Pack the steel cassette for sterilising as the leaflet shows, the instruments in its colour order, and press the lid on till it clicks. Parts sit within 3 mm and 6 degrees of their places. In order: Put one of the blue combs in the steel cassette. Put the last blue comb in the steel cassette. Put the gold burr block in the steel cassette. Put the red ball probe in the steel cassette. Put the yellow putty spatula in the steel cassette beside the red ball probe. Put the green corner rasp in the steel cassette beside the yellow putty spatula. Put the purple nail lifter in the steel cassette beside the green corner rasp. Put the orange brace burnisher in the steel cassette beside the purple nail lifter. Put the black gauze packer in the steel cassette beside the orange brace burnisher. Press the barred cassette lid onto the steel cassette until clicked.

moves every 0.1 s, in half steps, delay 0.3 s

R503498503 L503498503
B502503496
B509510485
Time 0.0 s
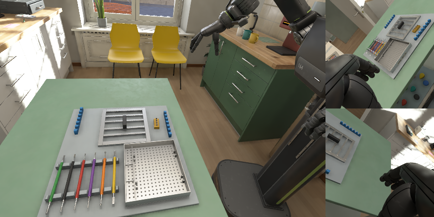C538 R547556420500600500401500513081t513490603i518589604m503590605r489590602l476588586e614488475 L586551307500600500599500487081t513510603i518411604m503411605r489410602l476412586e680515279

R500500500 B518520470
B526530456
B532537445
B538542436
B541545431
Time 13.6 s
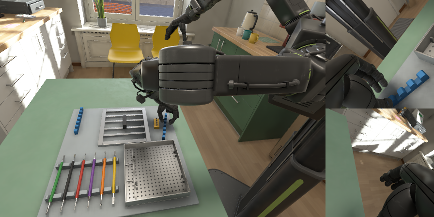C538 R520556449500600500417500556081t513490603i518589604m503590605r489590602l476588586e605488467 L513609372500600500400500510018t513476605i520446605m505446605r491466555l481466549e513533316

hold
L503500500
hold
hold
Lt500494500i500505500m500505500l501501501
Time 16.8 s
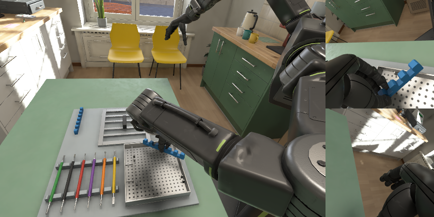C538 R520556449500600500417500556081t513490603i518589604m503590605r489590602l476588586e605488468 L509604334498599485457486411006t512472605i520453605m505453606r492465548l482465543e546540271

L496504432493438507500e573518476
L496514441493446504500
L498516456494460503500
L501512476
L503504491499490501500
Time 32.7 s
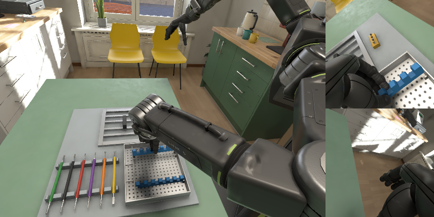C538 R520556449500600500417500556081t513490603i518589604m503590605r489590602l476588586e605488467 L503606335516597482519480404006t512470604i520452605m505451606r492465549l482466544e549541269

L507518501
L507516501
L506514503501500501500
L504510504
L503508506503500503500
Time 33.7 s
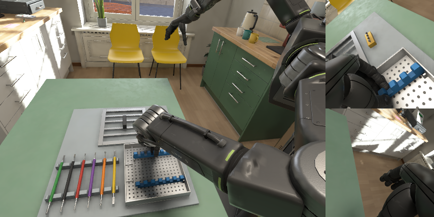C538 R520556449500600500417500556081t513490603i518589604m503590605r489590602l476588586e605488467 L504612337512598487518485403006t512470604i520452605m505451606r492465549l482466544e549541269

hold
hold
hold
hold
Lt500496499i499502499m500502499
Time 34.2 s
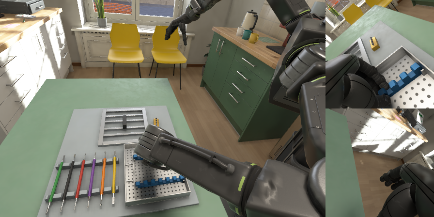C538 R520556449500600500417500556081t513490603i518589604m503590605r489590602l476588586e605488467 L504614336508600504518503402006t512470604i520452605m505452606r492465549l482466544e554543267

Lt500501500i500501500m500501500
Li500499500m500499500
Lt500501500i500498500m500498500
Lt500502500i500497500m500497500
Lt500503500i500497500m500497500
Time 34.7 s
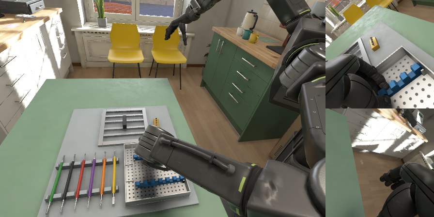C538 R520556449500600500417500556081t513490603i518589604m503590605r489590602l476588586e605488467 L504614336508600505518503402008t512472605i520452605m505451606r492465549l482466544e554543267

Lt500504500i500495500m500495500r500500502l500501502
Lt501503500r500501504l500501503
Lr500501503
hold
L503488500r500500502l500500501
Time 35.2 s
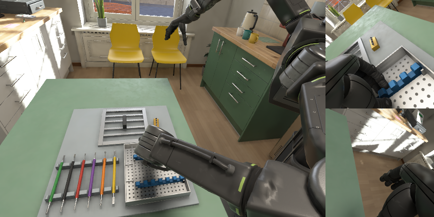C538 R520556449500600500417500556081t513490603i518589604m503590605r489590602l476588586e605488467 L504614336508600504518503402015t512475605i520448605m505448606r492465549l482466544e554543267

L503470500l500500501
L503454500
L504446501r500500502l501500503
L503454500
hold
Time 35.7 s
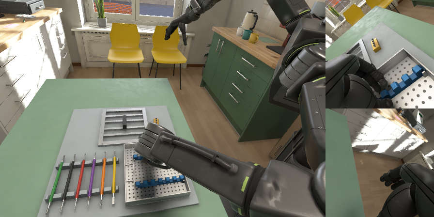C538 R520556449500600500417500556081t513490603i518589604m503590605r489590602l476588586e605488467 L504612336508600504518503402019t513476605i520445605m505445606r492466553l482467547e555543267

L503488500
hold
hold
hold
hold
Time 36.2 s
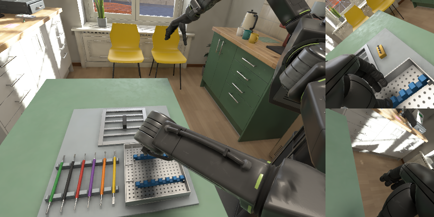C538 R520556449500600500417500556081t513490603i518589604m503590605r489590602l476588586e605488467 L504605336508600504518503402019t513476605i520445605m505445606r492466555l482467550e557542265

Lt500504501i500495502m500503498
Lt500514502i498484503m500513488
Lt500526500i498473500m500518473
Lt500529498i495473497m500515463
Lt500522497i495481496
Li495491497m501500484
Lm500499494
hold
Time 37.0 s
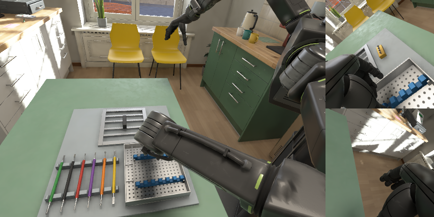C538 R520556449500600500417500556081t513490603i518589604m503590605r489590602l476588586e605488467 L504605336508600504518503402045t513498606i518420607m504463580r492466555l482467550e557542265

L503498506t500498500i499507501m500500498
L503498531499502501500t500492501i500510501
L504502562499504504500t500492501i500509501
L503504598497506506500t500493501i500506501
L503506623496508507500t500495500i500503500
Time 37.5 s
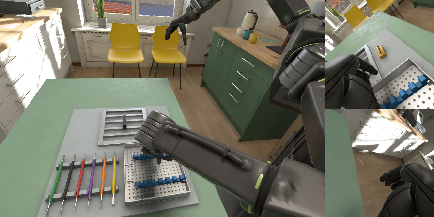C538 R520556449500600500417500556081t513490603i518589604m503590605r489590602l476588586e605488467 L504605336508600504518503402059t512510603i513413604m505463563r492466555l482467550e557542265

L503506637497510509500t500496501i500505501
L505506639497510509500t500493501i500508501m500500497r500500498l500500498
L506504626499510510500t500499500i500501500m500500501r500500501l500501500
L506502606499508507500t500496500i500503500m500500499r499500500l500500499
L507502568500506506500t500495500i500504500m500500498r500500498l500500498
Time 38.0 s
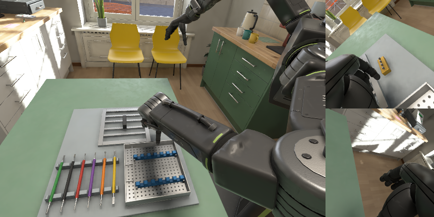C538 R520556449500600500417500556081t513490603i518589604m503590605r489590602l476588586e605488467 L504606355505600501513501401043t513499605i513424605m505463562r492466555l482467550e542539274

L505500535t500503500i500497500m500500501r500500501l500500501
L503498511t500503499i500495499r500500501
Ll500500502
hold
hold
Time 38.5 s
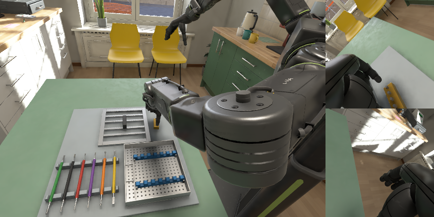C538 R520556449500600500417500556081t513490603i518589604m503590605r489590602l476588586e605488467 L504607375500600500508500400035t512494605i513430606m505463560r492466554l482467548e528537287

L503514500i500499500
L503528500500502500500e486498514
L501540499500504500500
L500538500500504500500
L503528500
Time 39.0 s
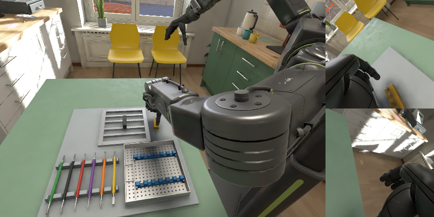C538 R520556449500600500417500556081t513490603i518589604m503590605r489590602l476588586e605488467 L504608375500600500508500400042t512498604i513424605m505463563r492466555l482467550e528537287

L503514500
hold
hold
hold
Lt500494500i500506500
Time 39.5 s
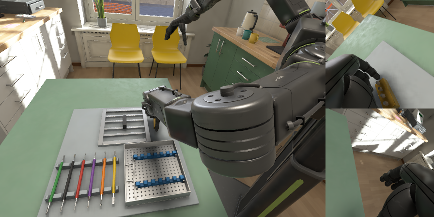C538 R520556449500600500417500556081t513490603i518589604m503590605r489590602l476588586e605488467 L504615375501600500505500400042t513498604i512423605m505463563r492466555l482467550e526537290

hold
Li500506500
Lt500496500i500506500
Lt500496500i500506500
Lt500496500i500505500
Lt500498500i500503500
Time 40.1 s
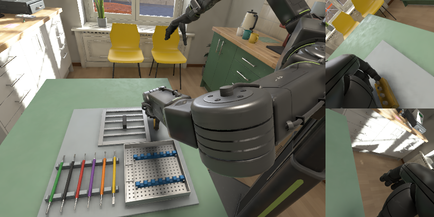C538 R520556449500600500417500556081t513490603i518589604m503590605r489590602l476588586e605488467 L504615375500600500505500400034t513493604i513429605m505463563r492466555l482467550e526537290

Lt501493500i501507500m500500498r500500498l500500498
L503484500m500500497l501500498
L503462500t501492500i501509500r500500497
L501442493m500500497l501500498
L497434477t500492499m500500497r500500498
L485444449501498501500r500500498l500500498
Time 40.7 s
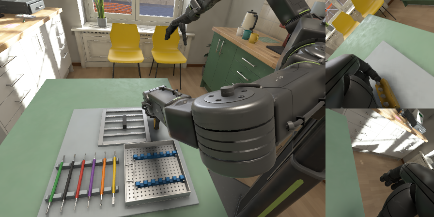C538 R520556449500600500417500556081t513490603i518589604m503590605r489590602l476588586e605488467 L504614375500600500505500400031t513491604i513432605m505463560r492466554l482467549e526537290

L475464414501494501500m500500497r500500498l500500498
L466484389503492500500
L463496375501490499500m500500498r500499498l500499498
L459498370501490499500
L459500370500490500500
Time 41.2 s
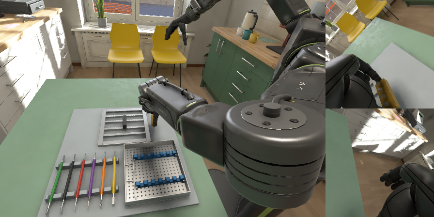C538 R520556449500600500417500556081t513490603i518589604m503590605r489590602l476588586e605488467 L500603365500600501508501400031t513491604i513432606m505463556r492467551l482467546e533537281

L459498370501490501500e559518465
L459500370501490501500m500499499r500499499l500499499
L464504382501490501500
L470514401500492500500
L479518432500494500500
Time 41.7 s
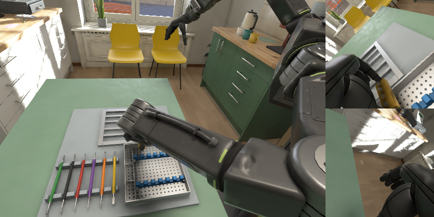C538 R520556449500600500417500556081t513490603i518589604m503590605r489590602l476588586e605488467 L491603338500600503515503401031t513491604i513432606m505463555r492466549l482466544e547540270

L488512463
L497504486
hold
hold
hold
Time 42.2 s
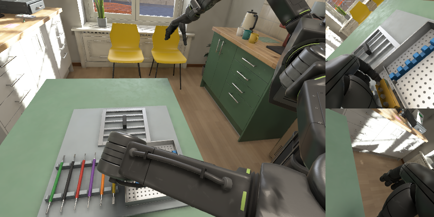C538 R520556449500600500417500556081t513490603i518589604m503590605r489590602l476588586e605488467 L486606322500600504519504402031t513491604i513432606m505462554r492465548l482465544e553542268

L503508500504500501500
L501516499510502501500
L497518497516502501500
L493518496517502503500
L494518497
L497518497
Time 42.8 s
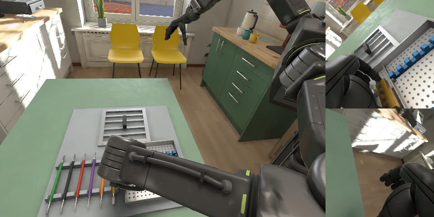C538 R520556449500600500417500556081t513490603i518589604m503590605r489590602l476588586e605488467 L486607321499600506519506402031t513491604i513432606m505462554r492465548l482465544e553542268

L501518499
L501516499
L504510496
L504504493
L504502493494498500500
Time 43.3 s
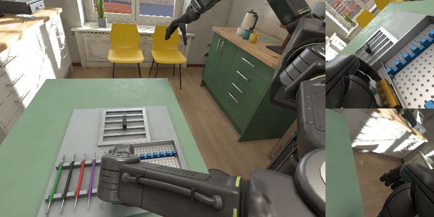C538 R520556449500600500417500556081t513490603i518589604m503590605r489590602l476588586e605488467 L485611321498599514518514403031t514491604i513432606m505462554r492465548l482465544e551542269

L503502500487498499500
L503504503482500496500
L501504504480500497500
L501502504486500497500
hold
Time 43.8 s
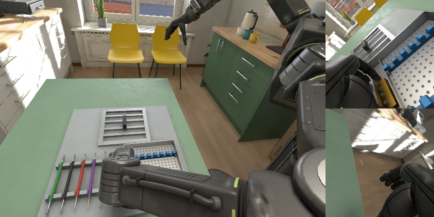C538 R520556449500600500417500556081t513490603i518589604m503590605r489590602l476588586e605488467 L485613320499599511519511402031t513490604i513431606m505462554r492465548l482465544e551542269

hold
hold
hold
L503484500
L503468500
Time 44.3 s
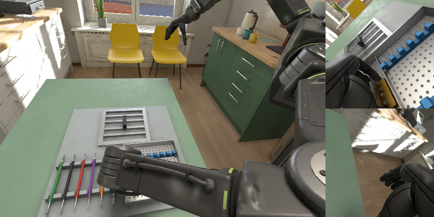C538 R520556449500600500417500556081t513490603i518589604m503590605r489590602l476588586e605488467 L485614320501600502519502402031t513490604i513432606m505462554r492465548l482465544e549541270

L503454500
L503452500
L503464500
hold
hold
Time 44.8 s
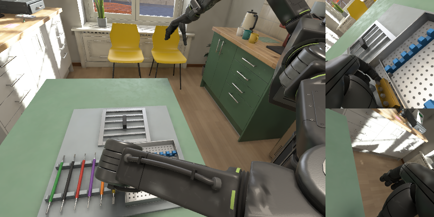C538 R520556449500600500417500556081t513490603i518589604m503590605r489590602l476588586e605488467 L485610320501600502519502402031t513490604i513432606m505462554r492465548l482465544e550541269

hold
hold
L509498506492496514500
L514500508483492529500e535508484
L517500511479490538500
L517498511479490541500
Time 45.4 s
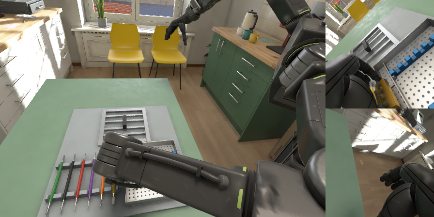C538 R520556449500600500417500556081t513490603i518589604m503590605r489590602l476588586e605488467 L485606320501600502519502402031t513490604i513432606m505462554r492465548l482465544e552541268

L514498508485494530500
L509496506
hold
L501498501501500501500
hold
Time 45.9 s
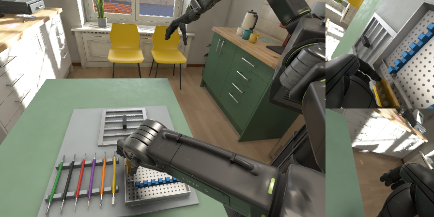C538 R520556449500600500417500556081t513490603i518589604m503590605r489590602l476588586e605488468 L486606321478597488526494404031t513490604i513432606m505462554r492465548l482465544e559542265

hold
hold
L500498500506504494500
L497500500513508490500
L496502499517510486500
